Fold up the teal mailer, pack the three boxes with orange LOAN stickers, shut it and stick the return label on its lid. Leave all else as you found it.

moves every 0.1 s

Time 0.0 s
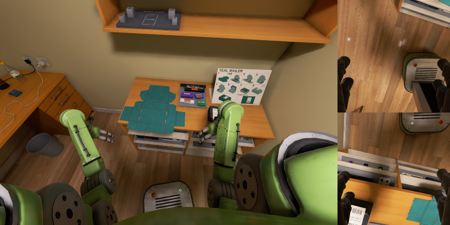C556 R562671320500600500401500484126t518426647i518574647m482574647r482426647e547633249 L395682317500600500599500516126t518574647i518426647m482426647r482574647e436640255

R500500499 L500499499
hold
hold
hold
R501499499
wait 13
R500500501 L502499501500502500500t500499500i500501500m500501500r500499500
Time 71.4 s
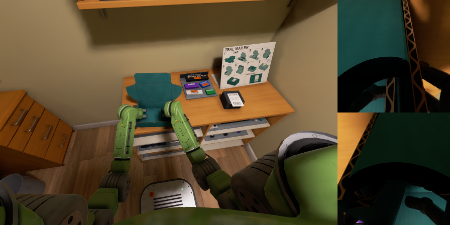C556 R504681368498586550400500495032t518477631i518525631m482523631r482477630e539642268 L449681367499583556400500498005t519513629i518492627m482492627r482513628e450643256

hold
Ri500497500
Ri500497499
Rt500504499i500498499m500496500r500504500
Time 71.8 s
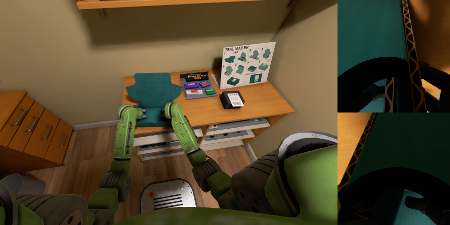C556 R504681368497585553400500496031t518477631i518524631m482523630r482477630e539642267 L449681367499583556400500498005t519513629i518492627m482492627r482513628e450643256

Rt500505500i500499499m500495500
Rr500504500
R501500500t500503500m500495500r500504500
Rt500497500m500495500r500500501
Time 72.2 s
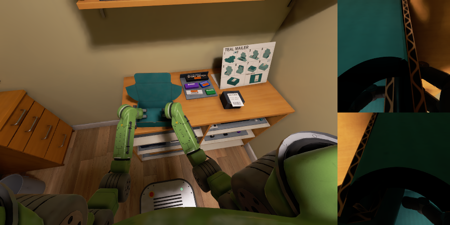C556 R504681368498585553400500496028t518481631i518525631m482518630r482480630e539642267 L449681367499583556400500498005t519513629i518492627m482492627r482513628e450643256

Ri500499499r500499500
Rt500503498i500492497m500494497r500507497
Rt500511495i500483492m500485491r500517491
Rt500517491i500475486m500477484r500525485
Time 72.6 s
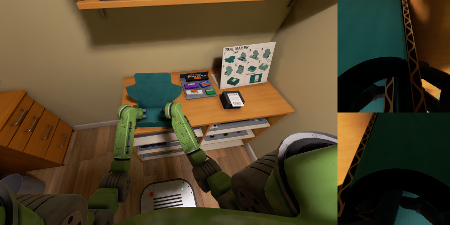C556 R504681368498585553400500496024t518482630i518522630m482515630r482482630e539642267 L449681367499583556400500498005t519512629i518491627m482492627r482513628e450643256

Rm500478485r500524485
Ri500480488m500479486
R497500499500499500500t500509495i500493497m500486491r500518489 L503511497498501500500
R497499500i500495499
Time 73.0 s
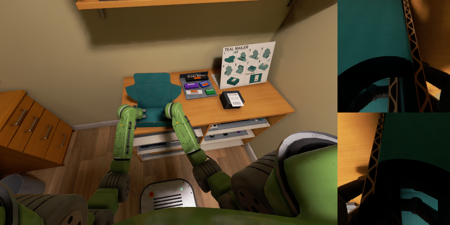C556 R504681368498585553400500496006t518487627i518509624m482509626r482487627e539642267 L448681366499583556400500498005t519513629i518492627m482492627r482514628e449643255

R498499500
R499499500
R500499500
Rm500486491r500518488
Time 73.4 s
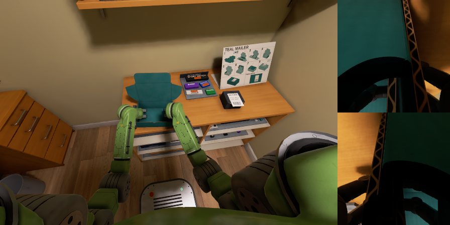C556 R505681368497585553400500495005t518488627i518510625m482509627r482487628e539642267 L449681366499583556400500498005t519513629i518492627m482492627r482513628e450643255

hold
hold
R499502501504500500500t500506496i500496500m500488493r500516490
R498505501508500500500t500505497i500499501m500490494r500513492
R498508501510500500500t500503498i500501502m500492495r500511493
